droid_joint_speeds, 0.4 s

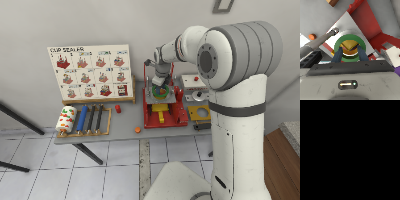R joints -51 34 96 0 50 -44, 414 439 163, 1 1 -100, 100 9 1, 46. Torso joints 463. Base. Head 36 53. Camera -17 194 736, 48 35 -80, 59 -81 0

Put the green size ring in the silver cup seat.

[0.00, 0.08, 0.04, 0.00, -0.11, 0.00, 0.52, 0.000, 0.000, 0.000, 0.000, 0.00, 0.00]
